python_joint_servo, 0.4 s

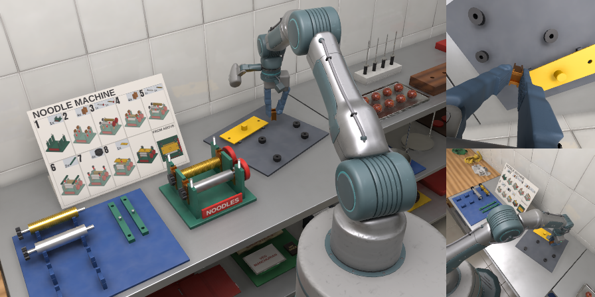R joints 30 55 67 0 57 10, 635 -356 78, 1 -1 -100, 65 76 0, 17. Torso joints 233. Base. Camera -325 705 928, 62 -54 -57, -68 -73 -5
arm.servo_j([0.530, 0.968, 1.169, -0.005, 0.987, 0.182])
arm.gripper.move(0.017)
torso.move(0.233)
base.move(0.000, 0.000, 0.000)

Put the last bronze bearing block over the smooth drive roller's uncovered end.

arm.servo_j([0.440, 0.754, 1.516, 0.002, 0.862, 0.129])
arm.gripper.move(0.000)
